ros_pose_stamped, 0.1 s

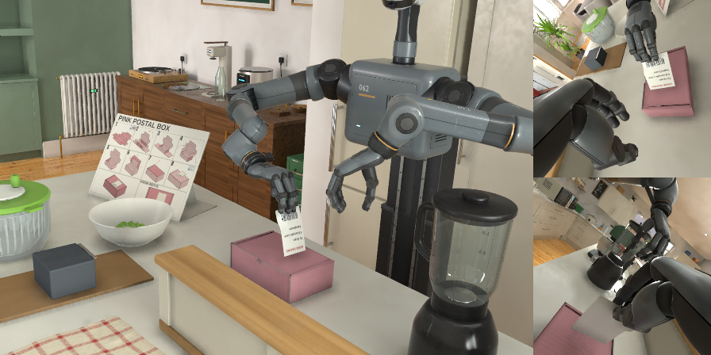R 495 15 1111, 3 50 -86, 3 86 50, 0, tips 17 43 122, 24 55 124, 6 57 124, -13 54 120. L 508 230 1190, -4 7 -100, -54 84 8, 35, tips 17 -21 124, 26 -73 125, 6 -73 125, -15 -73 121. Base. Camera 1497 1009 1644, -65 -70 -31, -74 67 4
right_pose: {position: {x: 0.4952, y: 0.0150, z: 1.1109}, orientation: {x: 0.021, y: 0.965, z: 0.260, w: 0.011}}
right_gripper: {position: 0.0000}
right_thumb: {thumb_x: 0.0168, thumb_y: 0.0433, thumb_z: 0.1224}
right_index: {index_x: 0.0242, index_y: 0.0548, index_z: 0.1242}
right_middle: {middle_x: 0.0056, middle_y: 0.0569, middle_z: 0.1238}
right_ring: {ring_x: -0.0132, ring_y: 0.0542, ring_z: 0.1198}
left_pose: {position: {x: 0.5081, y: 0.2296, z: 1.1900}, orientation: {x: 0.282, y: -0.958, z: -0.039, w: 0.009}}
left_gripper: {position: 0.0350}
left_thumb: {thumb_x: 0.0167, thumb_y: -0.0214, thumb_z: 0.1237}
left_index: {index_x: 0.0259, index_y: -0.0727, index_z: 0.1252}
left_middle: {middle_x: 0.0056, middle_y: -0.0730, middle_z: 0.1249}
left_ring: {ring_x: -0.0149, ring_y: -0.0725, ring_z: 0.1214}
base: {forward: 0.0000, left: 0.0000, turn_left: 0.000}

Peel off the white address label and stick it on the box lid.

right_pose: {position: {x: 0.4942, y: 0.0153, z: 1.1104}, orientation: {x: 0.016, y: 0.966, z: 0.259, w: 0.008}}
right_thumb: {thumb_x: 0.0181, thumb_y: 0.0511, thumb_z: 0.1197}
right_index: {index_x: 0.0233, index_y: 0.0464, index_z: 0.1209}
right_middle: {middle_x: 0.0056, middle_y: 0.0532, middle_z: 0.1220}
right_ring: {ring_x: -0.0134, ring_y: 0.0540, ring_z: 0.1197}
left_pose: {position: {x: 0.5081, y: 0.2296, z: 1.1899}, orientation: {x: 0.282, y: -0.958, z: -0.039, w: 0.009}}
left_gripper: {position: 0.0353}
left_thumb: {thumb_x: 0.0168, thumb_y: -0.0214, thumb_z: 0.1237}
left_index: {index_x: 0.0260, index_y: -0.0733, index_z: 0.1252}
left_middle: {middle_x: 0.0056, middle_y: -0.0735, middle_z: 0.1246}
left_ring: {ring_x: -0.0147, ring_y: -0.0726, ring_z: 0.1214}
base: {forward: 0.0000, left: 0.0000, turn_left: -0.001}
